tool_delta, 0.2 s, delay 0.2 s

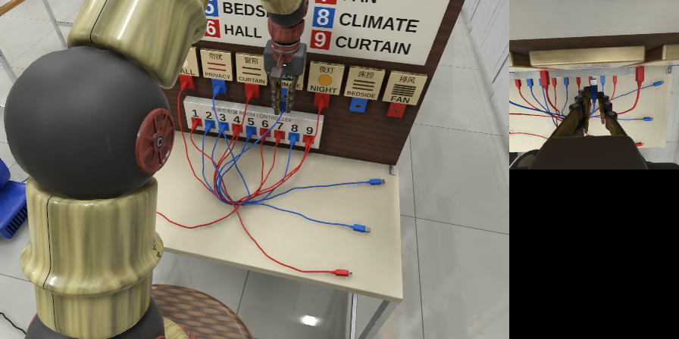R 70 589 756, 3 99 11, 97 0 -23, 15. Camera 820, -1 74 67, 100 1 0

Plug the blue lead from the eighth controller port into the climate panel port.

R504499501500501500485
